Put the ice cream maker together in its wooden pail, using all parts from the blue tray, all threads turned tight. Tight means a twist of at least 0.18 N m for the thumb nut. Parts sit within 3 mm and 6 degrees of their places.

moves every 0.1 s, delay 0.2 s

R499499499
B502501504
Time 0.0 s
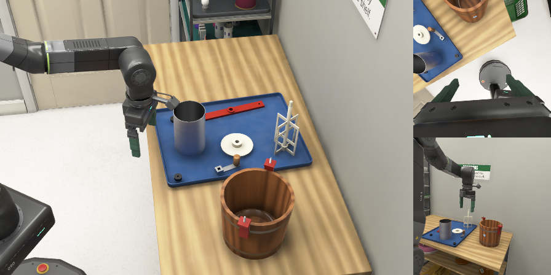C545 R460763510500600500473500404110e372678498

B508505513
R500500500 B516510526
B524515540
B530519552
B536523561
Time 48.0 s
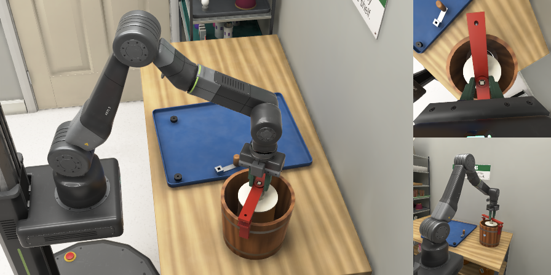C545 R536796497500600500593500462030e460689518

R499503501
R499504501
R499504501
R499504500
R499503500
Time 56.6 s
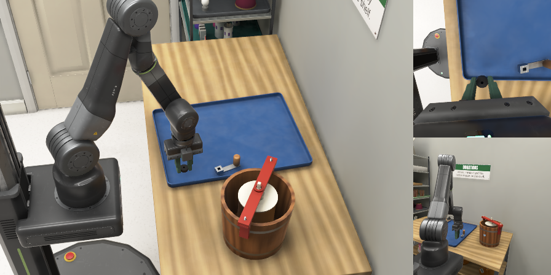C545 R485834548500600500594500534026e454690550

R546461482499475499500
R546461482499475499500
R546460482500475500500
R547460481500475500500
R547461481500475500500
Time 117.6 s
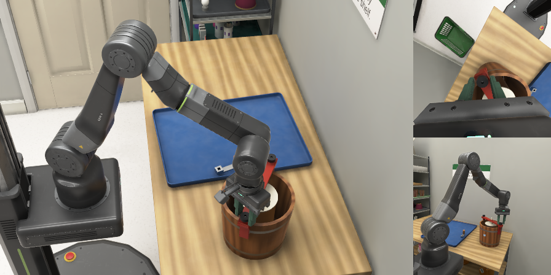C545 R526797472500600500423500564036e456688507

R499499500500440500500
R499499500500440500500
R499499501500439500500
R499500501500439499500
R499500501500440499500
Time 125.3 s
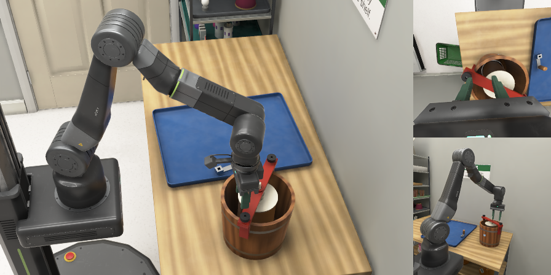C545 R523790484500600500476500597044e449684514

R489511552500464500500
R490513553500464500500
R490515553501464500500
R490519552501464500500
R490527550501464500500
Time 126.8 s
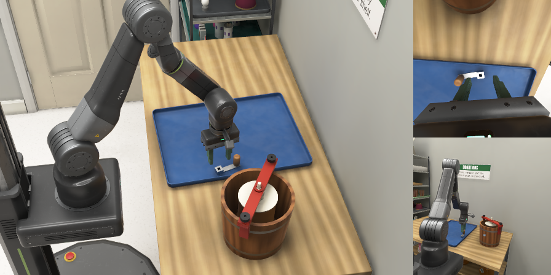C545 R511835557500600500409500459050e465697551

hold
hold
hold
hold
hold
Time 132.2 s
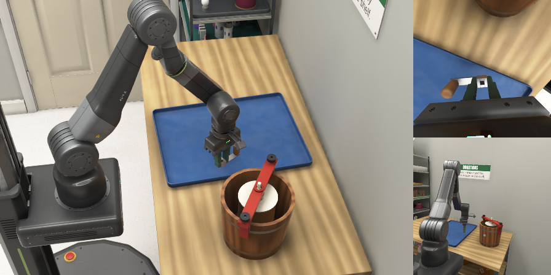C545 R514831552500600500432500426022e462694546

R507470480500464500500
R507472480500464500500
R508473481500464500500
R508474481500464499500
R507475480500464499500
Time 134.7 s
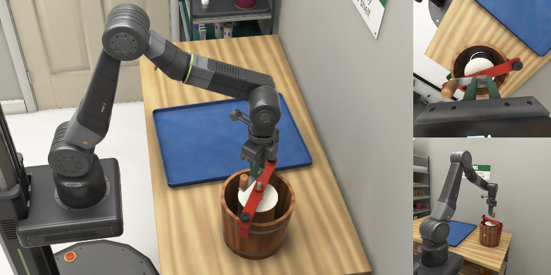C545 R535786500500600500552500586022e455686519

R499505498
hold
R499499500500500499500
R499499501
R498499501500500500500
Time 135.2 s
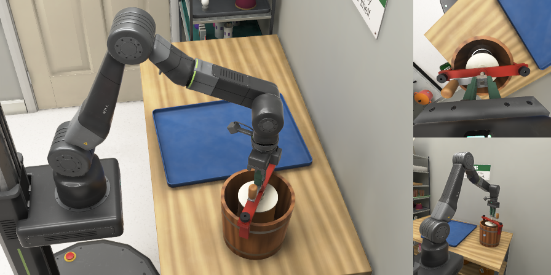C545 R536788497500600500539500592022e456687518

hold
hold
hold
R499499501
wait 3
R499500500
R499502500
R499504500
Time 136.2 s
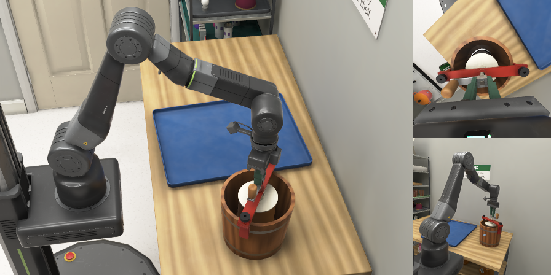C545 R536789498500600500539500592022e456687518

R499504500
R499504500
R499505500
R499505500
R499505501
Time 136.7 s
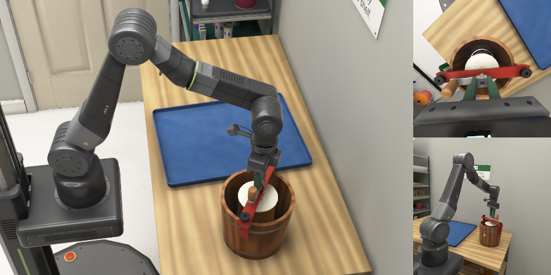C545 R536791498500600500539500592022e458688518

R499505501
R499506500
R498507500
R498507500
R499507501
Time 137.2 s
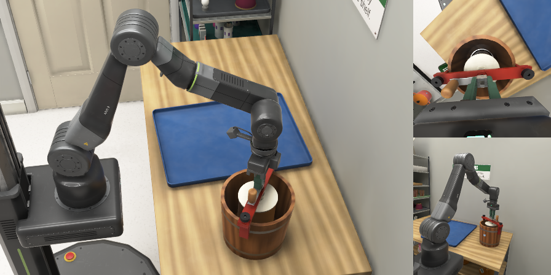C545 R536793498500600500539500592022e459688518

R499507501
R499506501
R499504500
hold
hold
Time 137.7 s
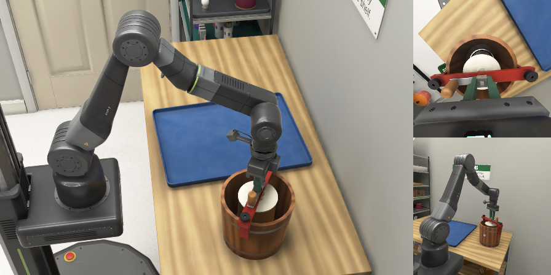C545 R536796498500600500539500592022e460689518

R499502500
R499500500500501500518
hold
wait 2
R498498501
R498493501
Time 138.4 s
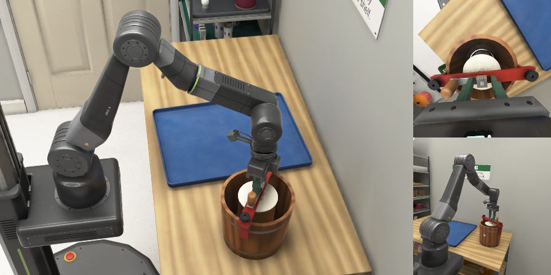C545 R536796498500600500539500592040e460689518

R499487500500500500507
R499476500
R498466500500500500508
R494458501
R487456503500500500508
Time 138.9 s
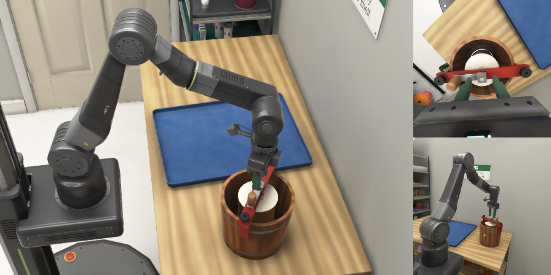C545 R536789498500600500539500592055e457688518

R474461505
R462471507500500500505
R459480507
R464486507
R474491505
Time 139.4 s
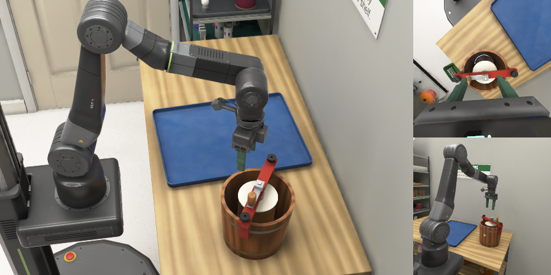C545 R522769500501600500539500592068e436679520

R484494503
R493497501
hold
R499500500
hold
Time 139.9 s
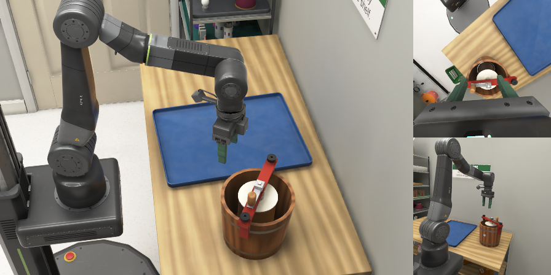C545 R514766502500600500539500592068e428677520

hold
hold
hold
hold
hold
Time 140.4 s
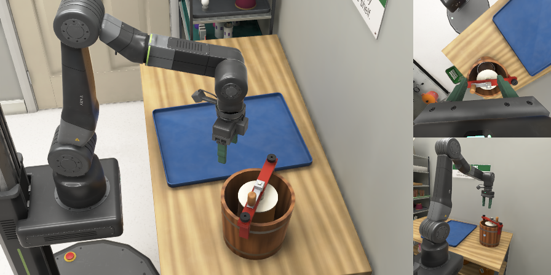C545 R514766502500600500539500592068e428677520

hold
hold
hold
hold
hold
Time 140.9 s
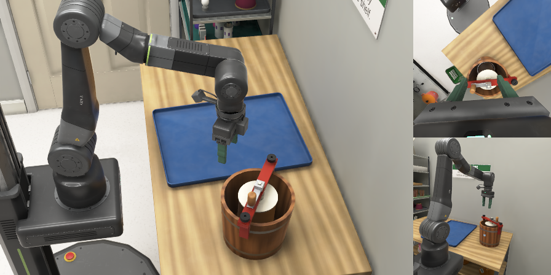C545 R514766502500600500539500592068e428677520

done
